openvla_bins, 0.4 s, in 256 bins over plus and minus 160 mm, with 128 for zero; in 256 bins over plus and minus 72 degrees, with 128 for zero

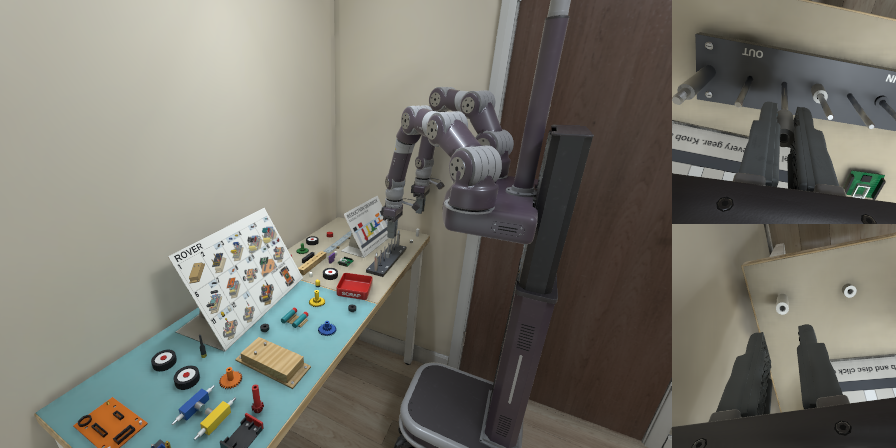R 391 -66 1591, 1 92 38, -49 34 -80, 24. L 232 42 1415, 1 93 38, -50 33 -80, 13. Base. Camera 684, -1 -92 -38

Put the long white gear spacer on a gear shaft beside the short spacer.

128 128 128 128 128 128 66 128 136 130 128 128 128 0 128 128 128
